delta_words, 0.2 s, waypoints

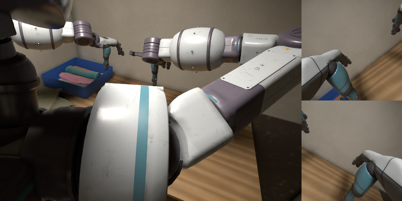R 85 423 826, 12 96 25, 41 -28 87, 119, tips 21 -14 152, 30 129 154, 5 130 154. L -173 420 949, 15 95 27, -47 31 -83, 119, tips 22 14 152, 30 -130 154, 5 -130 155. Base. Camera 683, 5 58 81, 100 -9 0

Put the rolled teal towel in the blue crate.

done
